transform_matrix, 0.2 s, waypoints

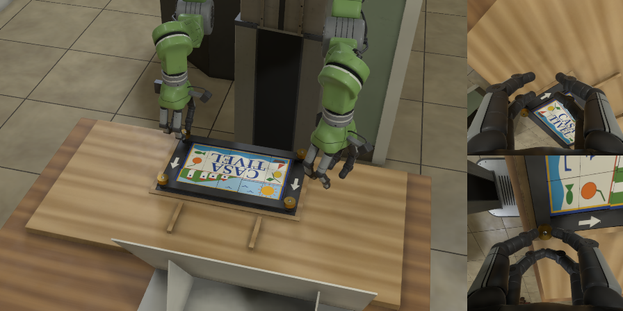R 350 -130 55, 0 0 -100, 100 1 0, 17, tips 18 -16 146, 18 17 146, -18 5 141, -18 -4 142. L 441 268 119, 0 0 -100, 86 -51 0, 31, tips 19 24 146, 18 -24 147, -18 -24 147, -18 24 147. Base. Camera 1394 403 1004, -70 -26 -66, -35 94 1
right matrix: -0.012 1.000 -0.002 0.350 1.000 0.012 0.000 -0.130 0.000 -0.002 -1.000 0.055; gripper: 0.017; thumb: 0.018 -0.016 0.146; index: 0.018 0.017 0.146; middle: -0.018 0.005 0.141; ring: -0.018 -0.004 0.142
left matrix: 0.507 0.862 0.000 0.441 0.862 -0.507 0.001 0.268 0.001 0.000 -1.000 0.119; gripper: 0.031; thumb: 0.019 0.024 0.146; index: 0.018 -0.024 0.147; middle: -0.018 -0.024 0.147; ring: -0.018 0.024 0.147
base: 0.000 0.000 0.000

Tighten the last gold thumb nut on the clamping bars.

right matrix: 0.023 1.000 -0.003 0.349 1.000 -0.023 0.000 -0.130 0.000 -0.003 -1.000 0.056; gripper: 0.002; thumb: 0.018 0.016 0.128; index: 0.016 -0.029 0.114; middle: -0.018 -0.025 0.121; ring: -0.018 0.025 0.120
left matrix: 0.507 0.862 0.000 0.441 0.862 -0.507 0.000 0.268 0.000 0.000 -1.000 0.119; gripper: 0.032
